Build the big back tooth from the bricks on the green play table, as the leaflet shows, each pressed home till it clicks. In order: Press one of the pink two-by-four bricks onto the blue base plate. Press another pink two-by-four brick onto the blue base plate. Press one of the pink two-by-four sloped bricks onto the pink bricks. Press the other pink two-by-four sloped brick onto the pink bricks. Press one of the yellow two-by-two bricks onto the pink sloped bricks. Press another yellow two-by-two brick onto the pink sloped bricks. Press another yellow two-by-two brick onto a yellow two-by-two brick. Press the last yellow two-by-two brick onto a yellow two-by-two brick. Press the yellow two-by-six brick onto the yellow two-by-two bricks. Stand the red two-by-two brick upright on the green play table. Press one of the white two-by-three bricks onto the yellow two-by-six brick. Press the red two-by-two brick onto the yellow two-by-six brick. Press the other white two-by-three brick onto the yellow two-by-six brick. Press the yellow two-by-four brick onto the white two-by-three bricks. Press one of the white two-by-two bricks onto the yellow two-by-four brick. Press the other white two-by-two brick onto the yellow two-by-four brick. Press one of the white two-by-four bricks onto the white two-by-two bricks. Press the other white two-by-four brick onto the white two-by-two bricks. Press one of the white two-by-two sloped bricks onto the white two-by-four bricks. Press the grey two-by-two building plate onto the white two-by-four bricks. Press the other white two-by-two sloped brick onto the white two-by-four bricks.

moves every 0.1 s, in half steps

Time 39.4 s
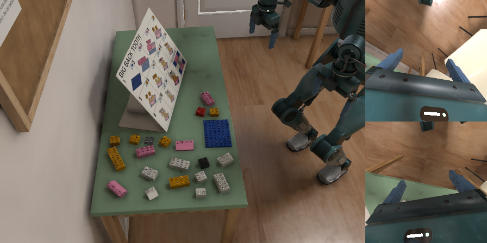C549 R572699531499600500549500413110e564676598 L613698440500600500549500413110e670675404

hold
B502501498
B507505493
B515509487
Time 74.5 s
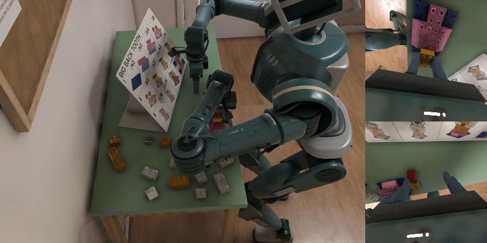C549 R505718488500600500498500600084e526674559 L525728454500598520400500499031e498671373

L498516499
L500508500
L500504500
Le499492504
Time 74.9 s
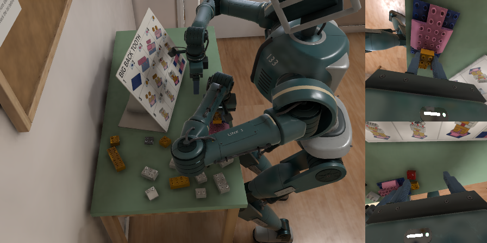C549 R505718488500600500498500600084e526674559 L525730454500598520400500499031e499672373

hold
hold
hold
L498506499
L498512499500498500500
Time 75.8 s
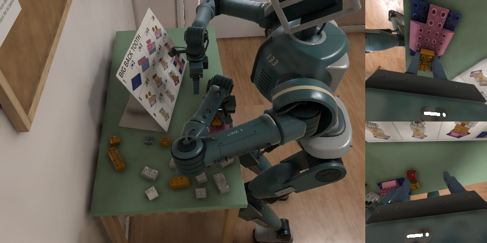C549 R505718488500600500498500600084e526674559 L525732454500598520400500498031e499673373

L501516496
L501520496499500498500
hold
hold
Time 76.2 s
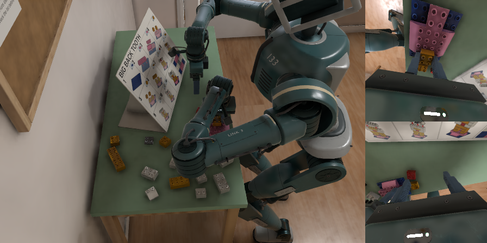C549 R505718488500600500498500600084e526674559 L525733454500598520400500498031e499674373

L501512496
L501508498498500499500
L501506498
L501502498498500499521
hold
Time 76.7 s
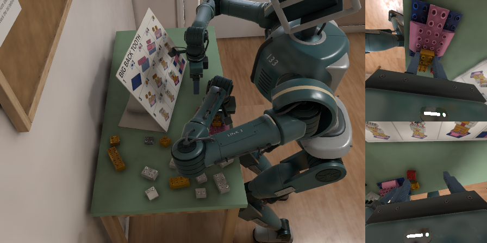C549 R505718488500600500498500600084e526674559 L525733454500598520400500498037e499674373

L500502500500500500500
hold
hold
hold
R500498500 L498498499
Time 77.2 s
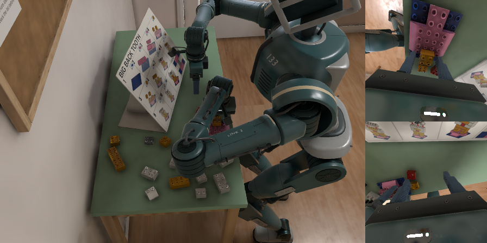C549 R505718488500600500498500600084e526674559 L525733454500598520400500499052e499674373

R499486498 L499486498
R496472493500498500500 L495470495
R483458469500490500500e474470473 L484448475
R467454444500478500500e458454448 L469434453498500499500
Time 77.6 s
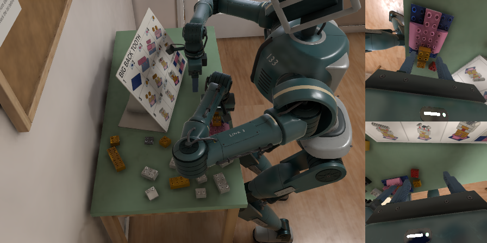C549 R503711484500600500493500600084e524671557 L523725451500598520400500499052e499670370

R451466417500460500500e446462420 L448440422494500500500
R445488403500448500468 L435458400490500499500
R444506397500442500500 L426476388490500499500
R442514396500442500500 L423486383490500499500
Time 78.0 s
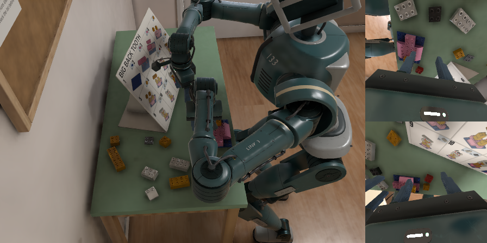C549 R492709464501600500457500590068e513665538 L509717430500599514400500499052e510663350

R441524394499442502500 L422494380488500499500
R442534398499444502500 L425498383487500501500
R448548408498454501500 L425500385487500501500
R455558418498464501500 L423502385487500501500
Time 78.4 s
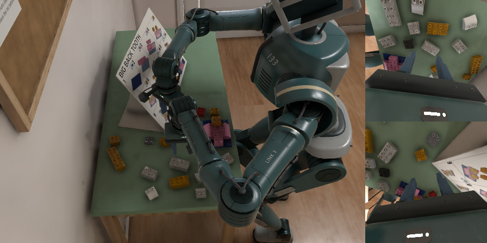C549 R481716443501600500428500570052e509667515 L493717405500600506400500499052e525663336

R466566441499480502500 L426504388490500499500
R480564466499492502500 L435504400492500500500
R491552487 L446502416492500500500
R497534497e502512501 L456502437e512494493
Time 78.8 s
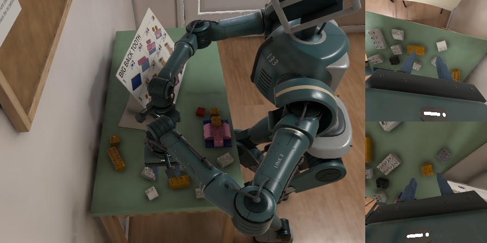C549 R477727437501600501424500565052e509672504 L482717387501600501400501499052e531663331

R498516499e501510502 L470502457
L482502475
L491500487
hold
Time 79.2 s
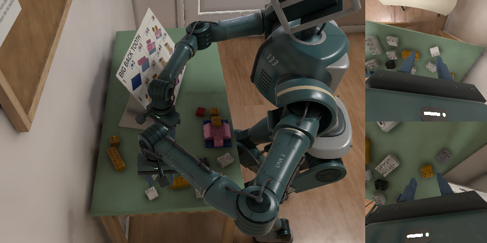C549 R477729437500600500424500565052e509673504 L477717381501600500400501499052e532663330

L500500500
hold
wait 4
L499500502
hold
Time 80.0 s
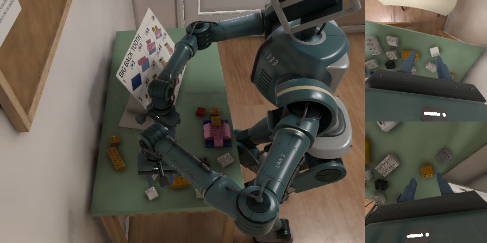C549 R477729437500600500424500565052e509673504 L477717381500600500400500499052e532663330

hold
hold
R498522501
R495542503
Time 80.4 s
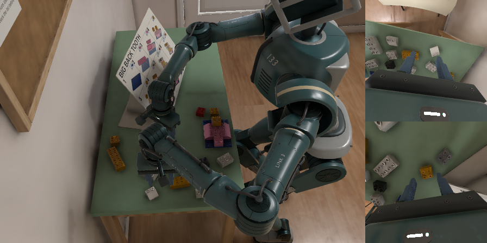C549 R477732437500600500424500565052e509674504 L477717381500600500400500499052e532663330

R496548501
R496542499499500502468
R498528499
R500514500500500500500
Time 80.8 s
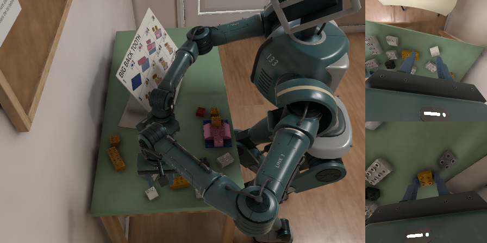C549 R476739437500600500424500565037e510678503 L477717381500600500400500499052e532663330

R500504500
R500502500
hold
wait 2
R500490500 L499488502
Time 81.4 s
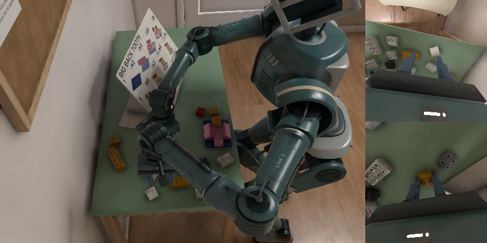C549 R476740437500600500424500565031e510679503 L477717381500600500400500499052e532663330

R504476499 L496474507
R516454500500496500500 L478458527499498502500
R533438500500490500500 L460454551
R559438503500476500500 L441466578500494500500
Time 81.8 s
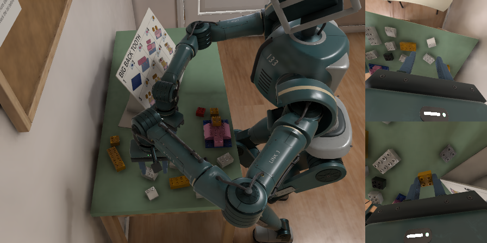C549 R481729437499600500421499561031e509674506 L471709388500600500400500497052e526661334

R584448503501460498500 L426482594500492500500
R598460505501450498500 L419496603500492500500e411488595
R600472503501448498500 L421506604500492500500e419490603
R605482503501448498500 L419514605499490502500
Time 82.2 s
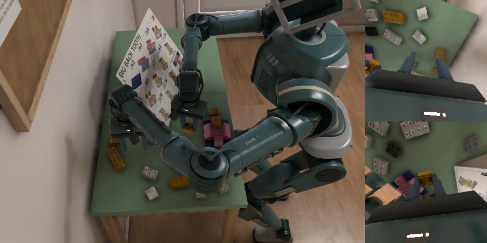C549 R501722438499600500404499530031e509670512 L455708410501600500400501491052e508658353

R605492503501448498500 L419520605499490502500
R597502502501454498500 L420528601499492502500
R586514502501464498500 L423534598501492502500
R566530501501478498500 L432548588501494502500
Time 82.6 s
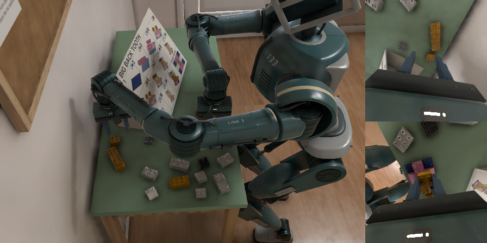C549 R520723439500600500400500500031e509671512 L438714431501600500401501485052e496661379

R541538500 L442556572499496502500
R521534499 L458562549
R506524500 L476560529
R500514500 L487546509
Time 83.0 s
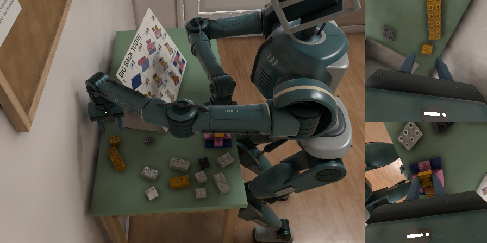C549 R524729438500600500400500499031e509675511 L431726440501600500401501484052e494667400

R498510499 L495530503
L498514499
R500502500
hold
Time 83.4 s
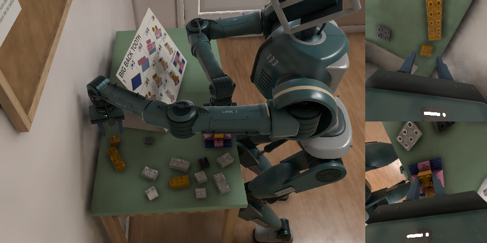C549 R524730439500600500400500499031e509675512 L431729440500600500401500484052e495669401

hold
hold
R500506500
R499512502499498502500
R499512502
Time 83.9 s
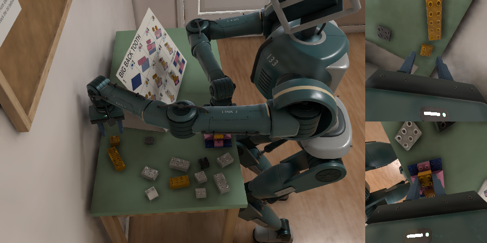C549 R524732439499600500400499498031e509676512 L431729440500600500401500484052e495669401

R500510500
R500510500
R500512500
R502518501
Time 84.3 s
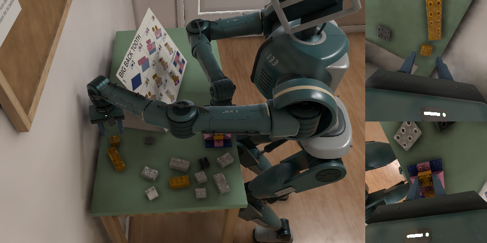C549 R524733439499600500400499498031e509676512 L431729440500600500401500484052e495669401

R501522502
R501518502501500498500
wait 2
R502514501 L498522499
R500510500 L499542498
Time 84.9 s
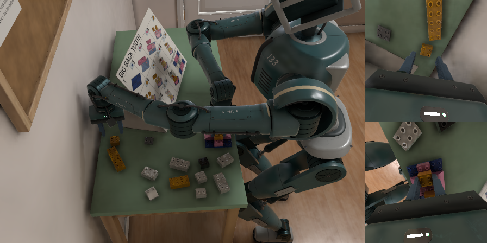C549 R524733439499600500400499498031e509677512 L431730440500600500401500484052e495670401

R500506500 L501552498
R500504500500500500521 L501544498500500500468
R500502500 L498530499
L500516500
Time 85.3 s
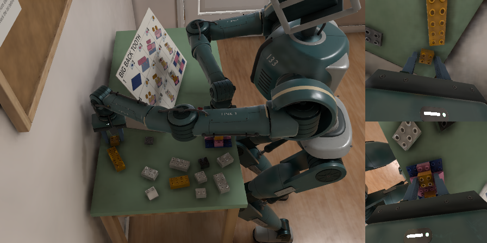C549 R524734439499600500400499498039e510677512 L431739439500600500401500484044e495675403

L500504500
hold
R500500500
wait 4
L499502498
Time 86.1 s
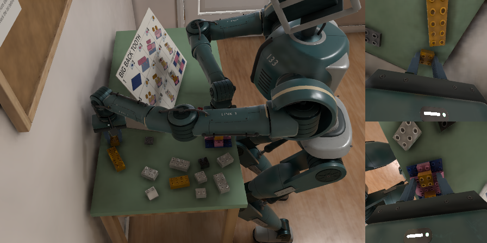C549 R524734439499600500400499498052e510677512 L431740440500600500401500484031e495675403

hold
hold
hold
R501492511500504500500 L502490501e497486495
R502482525501510498500 L502472501
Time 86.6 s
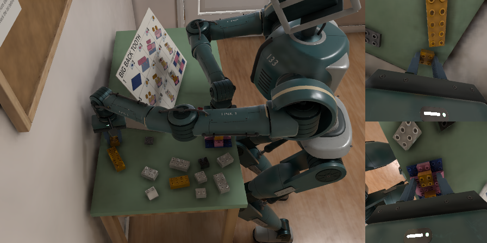C549 R524733439499600500400499499052e509677513 L431740439500600500401500484031e495674403

R502474554500518500500 L504440501
R501470585500526500500 L512416501
R496462611500532500500 L529394501
R493458620501534498500 L549388500501502498500
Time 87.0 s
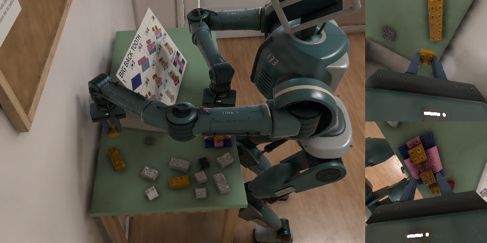C549 R524727456499600500401499516052e511673529 L433723439499600500401499484031e494666395

R492458620501532498500 L575398499501504498500e508446423
R490462611501530498500 L596418498501504498500e512454421
R488470594502524499500 L615440497501506498500e516468422
R489480574502518499500 L625456497501506498500e518478430
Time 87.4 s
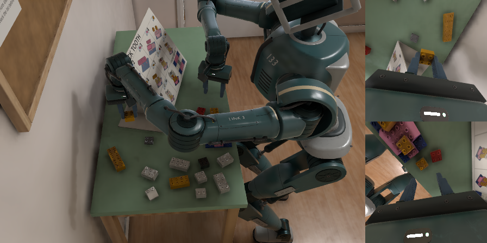C549 R522719479500600499407500537052e522669553 L452705439499600500401499487031e497656379

R491492549502510501500 L629472498501506498500e521484437
R494498531 L631482499501508498500
R496502515500502500500 L635494498499508496500
L635500498499506496500
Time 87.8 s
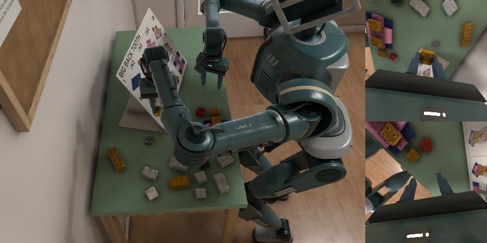C549 R520718486500600500409500541052e527668561 L480701439499600500400499492031e501654367

L634508500501506498500e511498474
L632516499501508498500e507494487
L631530499501506498500
L622544499501506498500
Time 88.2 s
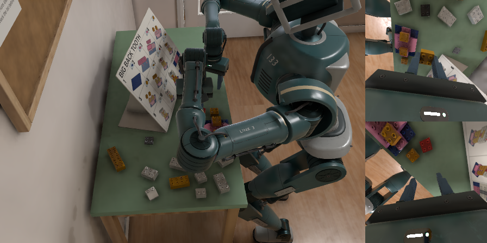C549 R520718486500600500409500542052e527668561 L504703438499600500400499496031e503653363

L605562501
L581574500
L549576500
L527566501
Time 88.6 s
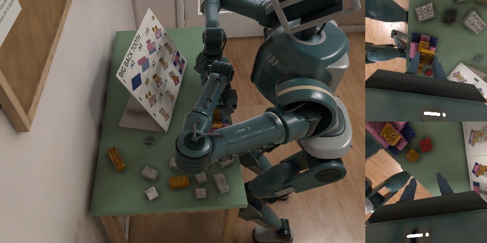C549 R520718486500600500409500542052e527668561 L524718438499600500400499498031e501660367

L510548501
L504530501
L500516500
L500510500
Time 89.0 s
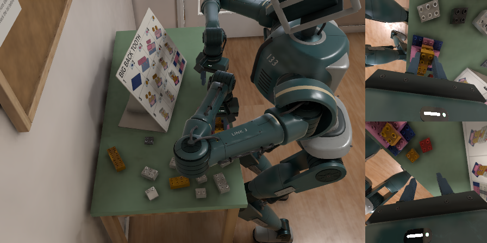C549 R520718486500600500409500542052e527668561 L525725438500600500400500498031e500665367

hold
hold
hold
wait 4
L499498502
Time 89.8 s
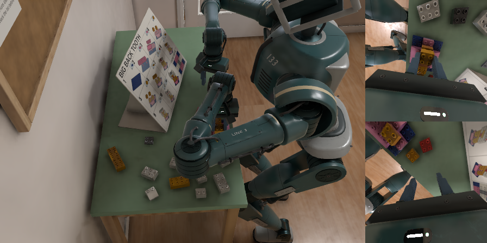C549 R520718486500600500409500542052e527668561 L525726438500600500400500498031e500665367

hold
hold
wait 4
L501506498498500499500
L501512498496500499500
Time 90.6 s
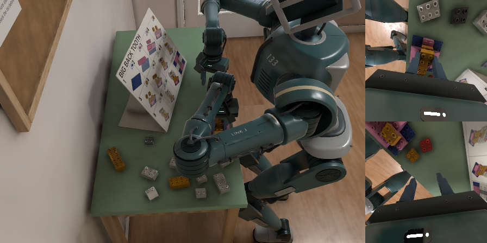C549 R520718486500600500409500542052e527668561 L525726438500600499400500498031e500665368

L500512500
L500510500
L500510500
L501512498
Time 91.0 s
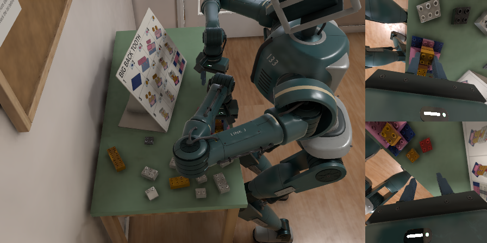C549 R520718486500600500409500542052e527668561 L525728438500600499400500498031e500667368

L501516498
L501520498e500504500
L501518498
hold
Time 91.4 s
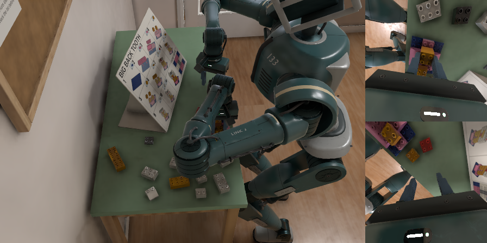C549 R520718486500600500409500542052e527668561 L525729438500600499400500498031e500666368

hold
L501512498
L501508498
L500506500
L500502500498500501521
hold
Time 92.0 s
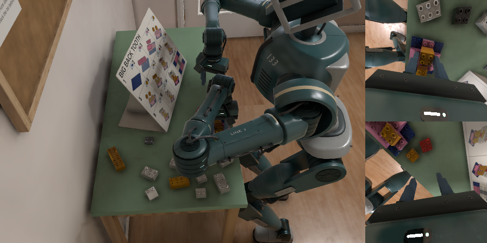C549 R520718486500600500409500542052e527668561 L525729438500600499400500498037e500666369

L498500499500500500500
hold
L500498500
L498488499
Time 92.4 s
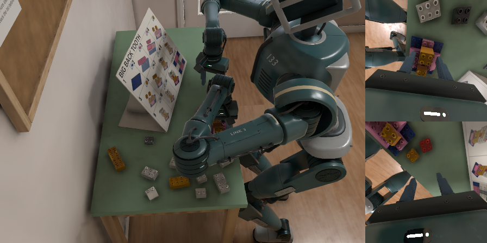C549 R520718486500600500409500542052e527668561 L525728438500600499400500498052e500666368

R500498500 L490474497
R501490496500498500500 L465458493500496500500
R503482488500492500500 L437450488500492500500
R507490473500476500500 L406458480500488500500
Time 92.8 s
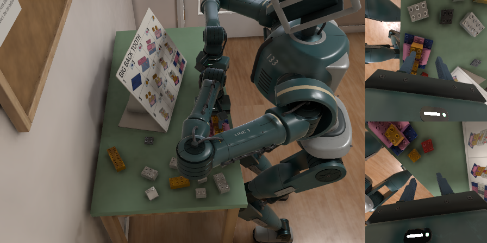C549 R520716485500600500408500539052e526667560 L518721437500600499400500495052e502662364

R509506459500460500500 L384470476500482500500
R511526449500450500500 L371482473500478500500
R511538449500450500500 L369488472500476500500
R511548457500464500500 L369494472499476502500e503492495
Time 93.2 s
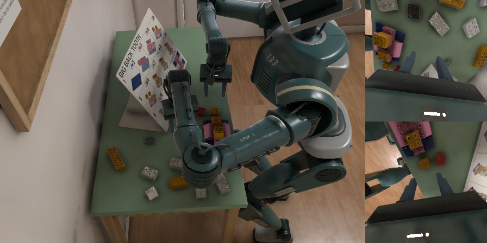C549 R523721474500600500400500505052e520670550 L489716431501600499402501479052e505660358

R505552472500480500500 L370498474501478502500
R504542486 L370502476501478502500
R502528494 L368506474499476502500
R500514500 L372510475499478502500
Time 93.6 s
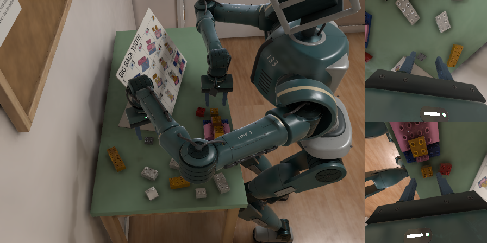C549 R524728472500600500400500499052e518675546 L465716426501600500406501465052e503661361

L374516475499480502500e477508550
L382524477499482502500e477510556
L397532482499488502500e478516560
L423542486499494502500e481520555
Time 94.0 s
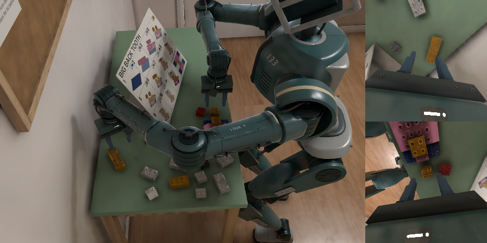C549 R523729472500600500400500499052e518675546 L439721420501600500412501453052e498663372

L445546490
L472540497
L491528502
L499514502
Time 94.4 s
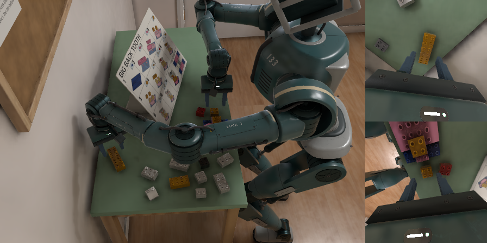C549 R523729472500600500400500499052e518675546 L434728419500600500412501453052e497667379

L500506500
hold
hold
hold
R499520498
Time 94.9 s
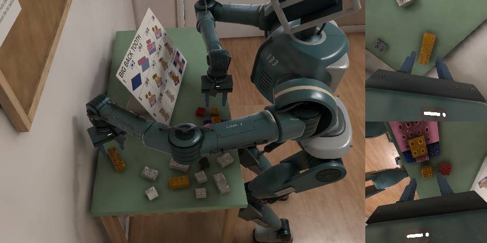C549 R523729472500600500400500499052e518675546 L434729419500600500412500453052e497667379

R497540497500498500500
R497550497
R496542499500500500468
R500530500
